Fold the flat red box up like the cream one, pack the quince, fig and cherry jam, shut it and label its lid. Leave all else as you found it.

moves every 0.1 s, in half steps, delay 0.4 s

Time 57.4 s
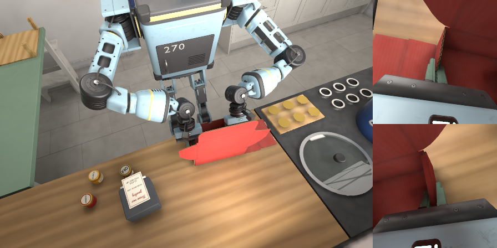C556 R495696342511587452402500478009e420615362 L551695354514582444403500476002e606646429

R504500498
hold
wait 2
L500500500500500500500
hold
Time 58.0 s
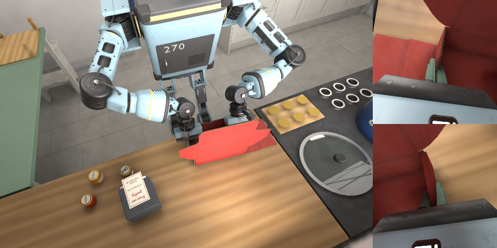C556 R495696342511587452402500478009e420614362 L551695354514582444403500476002e606646430

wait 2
R500502503500500500495 L500500500500500500510
L500502500500500500508
R500500500 L499498504
L496480520502502501500
L491456537
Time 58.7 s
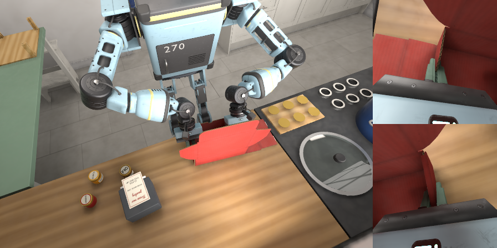C556 R495695342511587451402500478009e420614362 L551695354514581444403500476002e606646430

L488428553
L492412567504500501500e521466503
L518432577523504510500
L545466582541506520500
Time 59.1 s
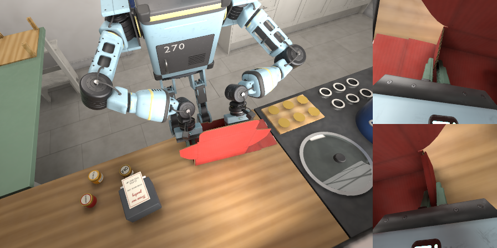C556 R496695342511587452402500478008e420615362 L551693356513582444403500477010e606645430

R500502500501500493500 L553512586532504515500
R500500500503500484500 L547548580512502505500
R497500500503500484500 L528558556485500495500e530506569
R497498500503500487500 L512550529465496488500e514518551
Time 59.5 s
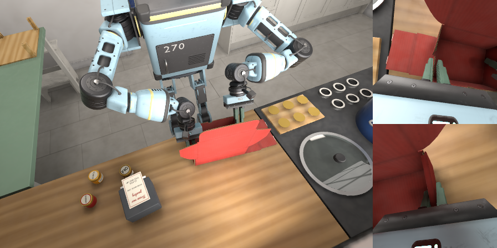C556 R495695342511587451402500478008e421614363 L550677370510586449402498478010e612638433

R499498502503500487500 L504544517458496485500
R500498497502500489500 L502538510454496486500
R497502500502500489500 L502532501452496488500
R498500499502500489500 L501526496451498486500
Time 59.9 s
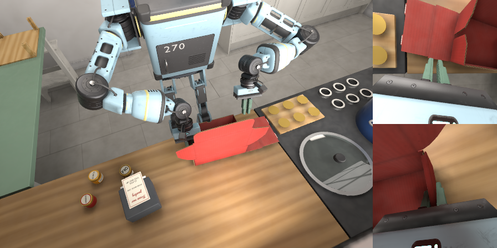C556 R495696342518586453403508478008e416616363 L560684386505590457402495480010e622636449

R500500500502500491500 L502516483465500491500
L505506470e494506492
L509500463e499494480
R500500500 L509500463e499494480
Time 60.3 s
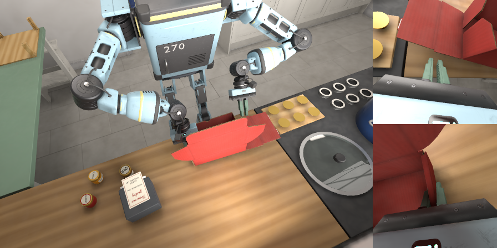C556 R495695342525585454404517478008e411617364 L560692388515570430403499478010e621645459

R502500501498500509500 L505498476
R502500501496500520500e540486490
R504500501495500524500 L494492498
R504502501493500526500 L484484497
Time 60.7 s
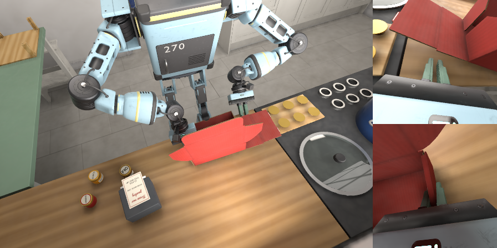C556 R495695342528585455405521479008e409618365 L561695383518557420402500478010e619648459

R499504502496500520500 L474478493
R497502500 L470476492
L471474491503504505500
L477468490509510511500
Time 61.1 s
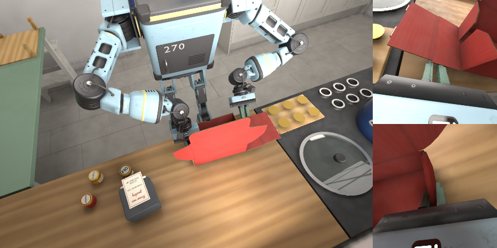C556 R496695342519586453403509478008e416616363 L562694380518558420403500478010e619648457

L486462488518518519500
L496460486527522526500
L502458483535520530500
L501462480538516530500
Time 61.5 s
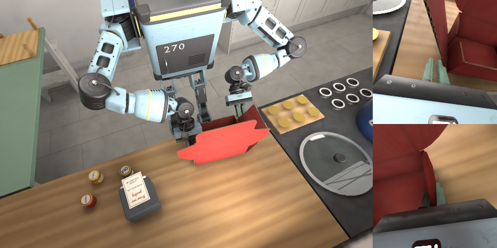C556 R496695342513587453402502479008e419615363 L556690378516559421402499479010e617650453

L501468474538514530500e516442482
L502468470540512530500e507454474
L503468466545508528500e489486464
L499468462547506528500e472516450
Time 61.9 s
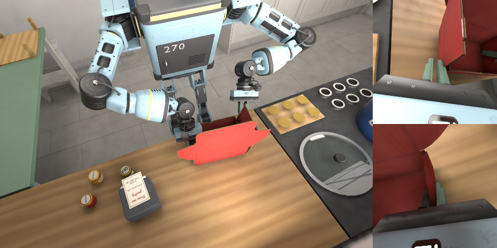C556 R496695342511587452402502480009e420615363 L554681375494574433402484491010e623638452

L495472464549506526500e463524439
L495478466546504524500
L498482475532502515500
L498492490516500506500
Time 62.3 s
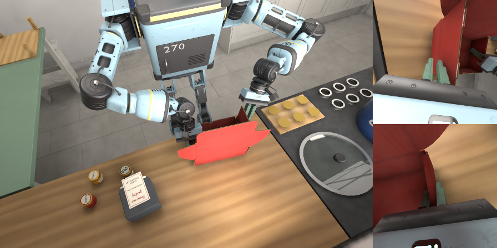C556 R495695342511587451402500478009e420615363 L555674369471587459407465491010e624629447

L498500499504500501500
hold
hold
L496512499499500502540
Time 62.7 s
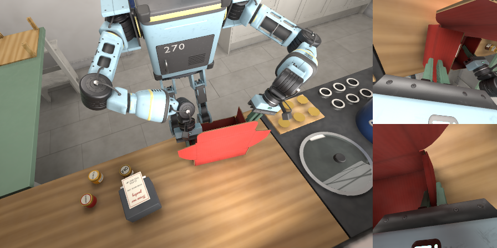C556 R495696342511587452402500479008e420615362 L554668362455588488414453481010e616632434

L493524499499500502540
L490530499499500502540
L489528498499500502532
L481528497501500498500
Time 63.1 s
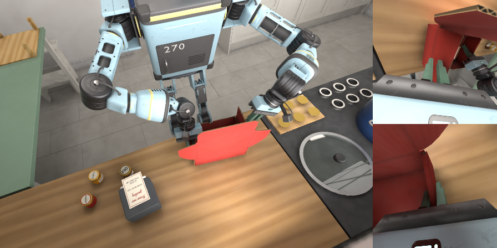C556 R495696342511587452402500478008e420615363 L554668361454588490414453480010e616632433

L476528495501500496500
L471528494502500489500
L474530493503500481500
L480532496505500476500
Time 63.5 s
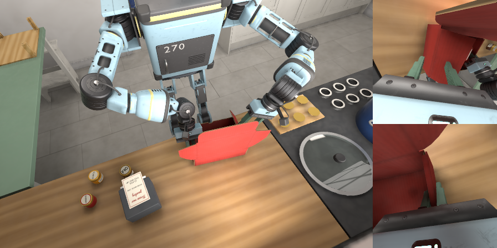C556 R495696342510587452402500478008e420615362 L552674361453588489415452481059e615635434

L487534497505498470500
L500534497496498468500
L512536495483498467500
L522536487465494464500
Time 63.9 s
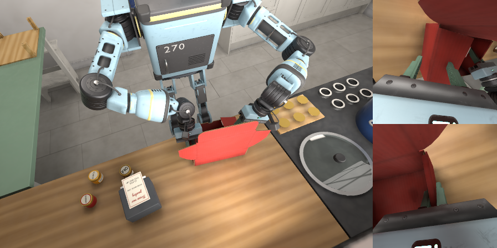C556 R495696342510587452402500478008e420615363 L547680360460591491411459480062e611637429

L524532478449492461500
L521524479448494465500e505512512
L516514482457494473500
L509506487476496485500
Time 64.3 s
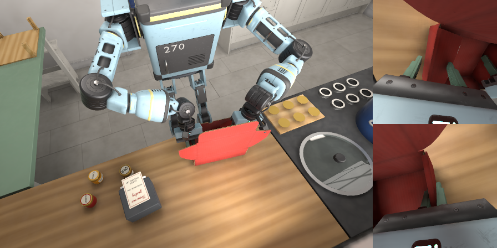C556 R495696342510587452402500478008e420615362 L547687359482598487404480480062e606637424

L504502495492498493500
hold
hold
R499500502500500500540 L500506500500500500460
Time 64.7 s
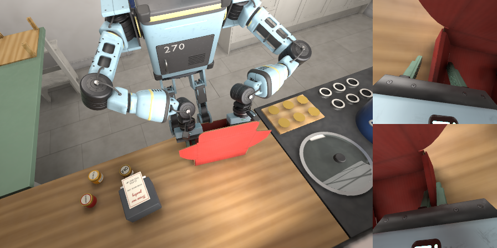C556 R495696342510587452402500479008e420615362 L551692355508588454402498478062e607639426

R500500500500498500540 L500510500500500500460
R500502500498498499540 L500508500500500500460
R500502500498500499540 L500502500501500498461
R500500500500500500533
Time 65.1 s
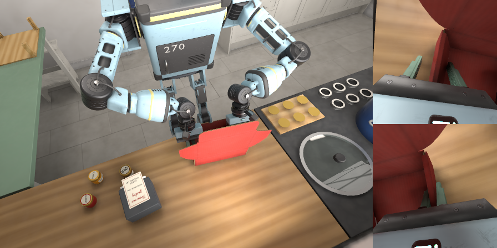C556 R496696342510587451402500479008e421615362 L551692354511587451403500478062e607640426

hold
L502504501500500497500
hold
hold
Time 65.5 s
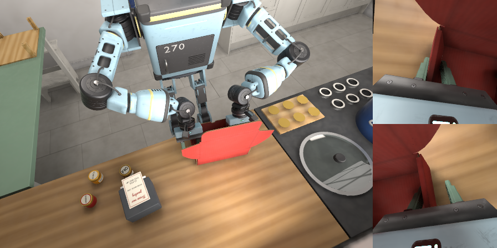C556 R496695342511587451402500478057e420615362 L551693354511587451403499478026e607640427

R497474513e496480499 L498512499500500500497
R494444532e489462498 L498522499
R489418546e482450500 L500530497500500500505
R481410547505496504500e473444503 L500538494
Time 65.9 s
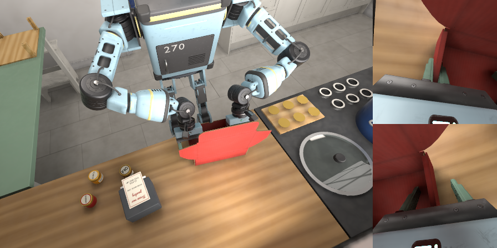C556 R495695342511587451402500478076e420615362 L552693354511587451403500478009e607640426

R460426518518480510500e443440511 L500546494
R438452489532462518500e419442520 L501546493
R427474468538454517500e420452526 L502546494
R427488456537454516500e435470523
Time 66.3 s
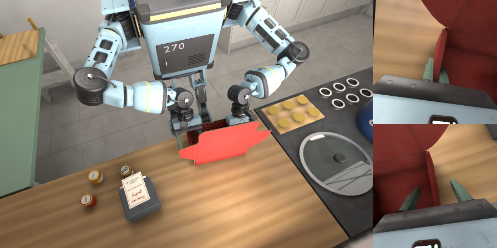C556 R494684349511587451402500478076e418608362 L552694354512586451403500478009e606640426

R421496450528456514500e441492523 L501530496
R404498449521456510500e430506529 L500508500
R393498449512458505500e423508537 L499500502
R388502455503462500500e419512544
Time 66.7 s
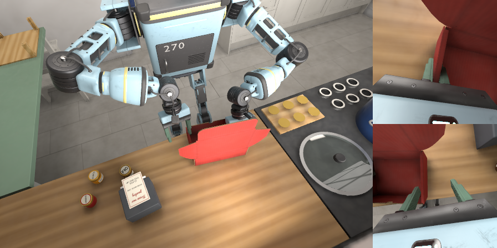C556 R482672349511595472411497455076e403596366 L551696354512587451403500478009e606641426

R388504458495468496500e423514549
R388506458495470496500e430516550
R389508457495468496500e441516547
R389512457495468496500e449520543
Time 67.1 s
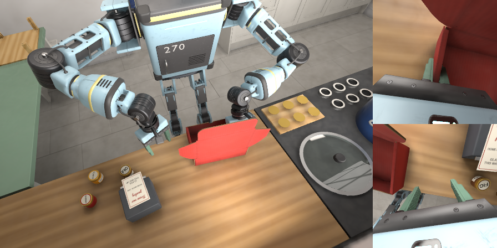C556 R462672338510599491430501429076e388596372 L551696354511587452403500478009e606641426

R415522466495476496500e471516528
R455546479498486499500
R485544490500492500500 L501500498
R498526499
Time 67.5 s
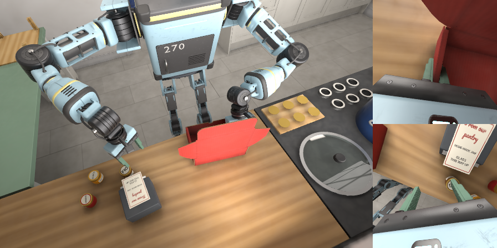C556 R437673329516598492449501414076e372600383 L551696354511587452403500478009e606641426

hold
hold
R501506498
R505532497500502500500
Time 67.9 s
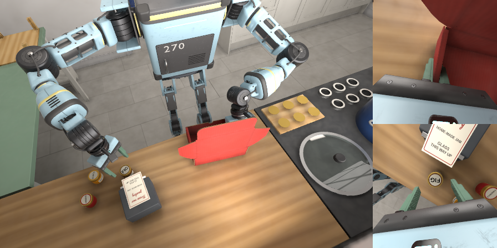C556 R425681324519598493461501408076e369604386 L551696354511587452403500477009e606641427

R508560497500504500500
R508566497
R508556497
R507532498
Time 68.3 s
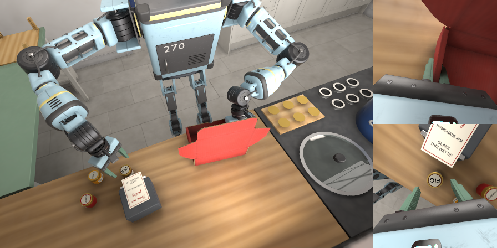C556 R425681324519598492461500408076e369604386 L551695354512587451403500477009e606641427

hold
hold
hold
R499502502498500499460 L500500500500500500535
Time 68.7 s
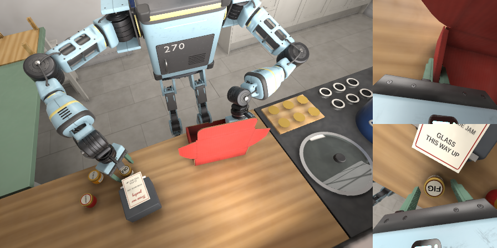C556 R427694323519598492459500409076e373609382 L551695354511587451403500478009e606641427

R500502500500500500460e500494500
R500500500500500500460e503492497
R501498498500500500460
R500500500500500500490
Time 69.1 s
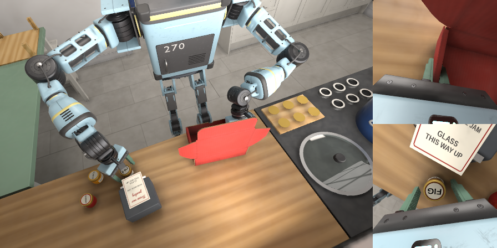C556 R427695323519598492459500409076e373610382 L551695354511587451403500477009e606641427

R500500500500500500490
R500494500500500500490 L499498504
R500468503 L497474516
R502434507 L495446530
R503402518500498500500 L493416544499502502500
